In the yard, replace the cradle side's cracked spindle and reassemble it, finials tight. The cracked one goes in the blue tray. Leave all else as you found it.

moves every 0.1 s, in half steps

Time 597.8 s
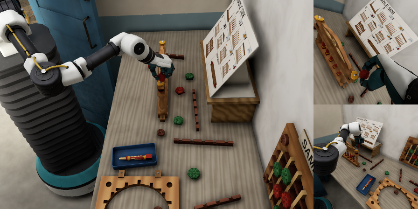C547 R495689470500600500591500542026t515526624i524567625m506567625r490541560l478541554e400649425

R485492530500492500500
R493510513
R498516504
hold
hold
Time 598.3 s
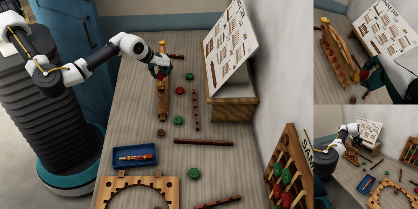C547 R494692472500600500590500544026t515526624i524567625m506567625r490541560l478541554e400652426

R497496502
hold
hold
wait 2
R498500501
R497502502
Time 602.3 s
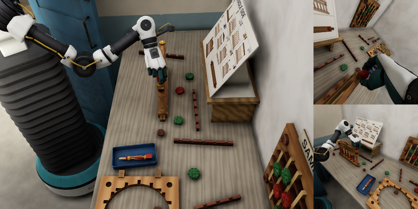C547 R493695472500600500531500405024t515527625i524567626m506567625r490543556l478542551e412678481

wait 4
R496496498
hold
hold
Rt502509498i499496499m500496499
R496496498500496500500t501503500i500499500m500499500
R498496497500484500500t500499500i500501500m500501500
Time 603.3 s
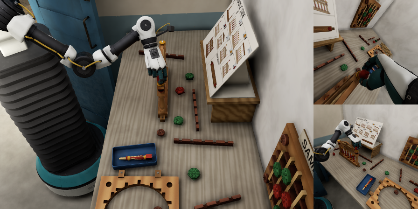C547 R493695472500600500534500406026t516526625i524567626m506567625r490543556l478542551e412679481

R498496497500468500500t500497500i500503500m500504500
R497496500502440499500i500504500
R497496500502414499500i500503500m500502500
R497496500500400500500
R497496502500394500500t499500500
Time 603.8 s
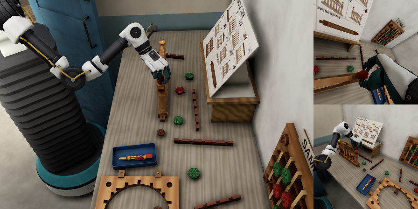C547 R493696471499600499584500446033t516522625i524570626m506570625r490543556l478542551e405681463

R497496505502394499500t499501499
R497494505502396499500
R497494505503396500500r500500501l500500501
R495494507503398500500r500499502l501498503
R498494507503406500500r500498506l501497504
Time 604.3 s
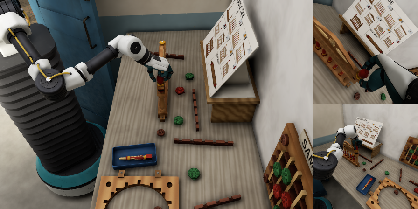C547 R493695472499600499594501533032t515523624i524571626m506570625r490542558l478541553e398659429

R499496506503418500500i500499500l501498505
R501496504503422500500r500499504
R500496503502422499500r500500502
R498496501502422499500l500500501
R498496501500416500500r500500502l500500502
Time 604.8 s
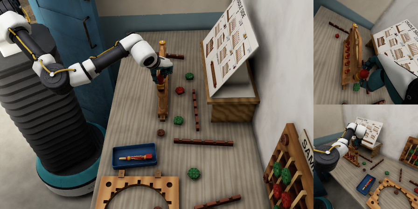C547 R493695472500600500550500586032t515523624i524570626m506570625r490541563l478540557e404655432

R498496501500412500500
R498496504500412500500
R497498502500420500500
R497498502498426501500
R494496502498446501500r500500501
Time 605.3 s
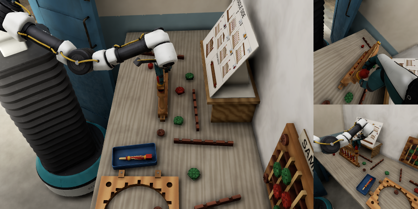C547 R494696472500600501482499598032t515523624i524570626m506570625r490541565l478540559e422655457

R492494503498472501500
hold
hold
Rl501499501
hold
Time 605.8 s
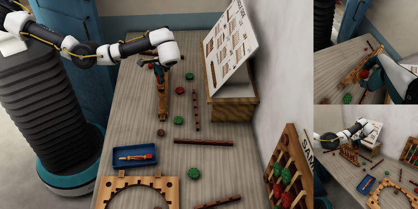C547 R493695472500600500475500597032t515523624i524570626m506570625r490541566l479539559e425652462

hold
R494496505
hold
hold
Ri500498500m500499500
R494496502500502500500t500504500i500494500m500495500
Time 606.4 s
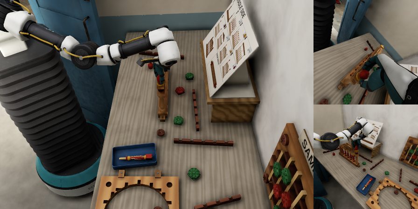C547 R493695472500600500475500597031t515523624i524570626m506570625r490541566l479539560e425653462

R494496502500506500500
R496496501499520498500t500501500i500494500m500495500
R494494499499534498500i500498500m501500500
R496496498499558498500t501505499i499497499m500498499l500500499
R496496498502578499500t501510498i499495498m500496498r500500497l500500498
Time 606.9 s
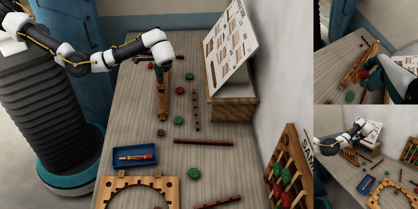C547 R493695472500600499500501600027t515524624i524566626m507567626r490541566l479539560e418658452

R496496498502586499500t502512498i499493498m499494498l501500497
R496496501502588499500i499493498r500500497
R496496501502586499500t502509498m500493498r500500497l501501497
R497496502502580499500i498492498
R497496502502576499500r500500497l500500498
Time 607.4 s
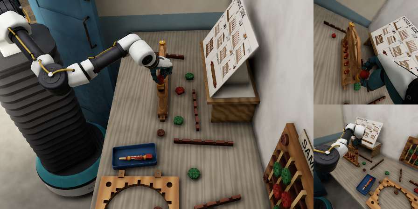C547 R493695472499600500568501574024t514527624i524566626m506567626r490541561l479539555e402654429

R497496502502576499500t503508498m500493497r500500497l500500498
R497496502499578498500
R497496502499580498500r500501497l500501498
R497496500499588498500
R497496500500598500500
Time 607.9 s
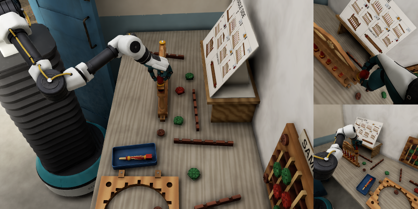C547 R493696472500600500599500512025t515527624i524566626m506567625r490541557l479540553e398663432

R497496500500604500500r499501499l500501499
R497496500497606500500
R497496500497604500500
R496496501498604501500t501510498r500501499l500501499
R496496501498604501500
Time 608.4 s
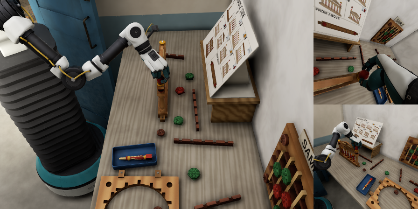C547 R493696472500600501570501429025t516526624i524565626m506566625r490542557l478541552e406682467

R496496501498596501500
R494494502497562502500
hold
hold
R496494501499500498500
